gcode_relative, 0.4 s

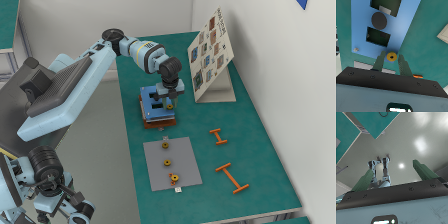R 328 -281 347, 0 0 -100, 0 -100 0, 110. L 410 475 89, 0 0 -100, 83 55 0, 36. Base. Camera 785 -789 1337, -21 68 -70, 96 29 0

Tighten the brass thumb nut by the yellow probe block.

T2 G91 G1 X0.0 Y0.0 Z-0.7 A0.0 B0.0 C1.3 S36.0
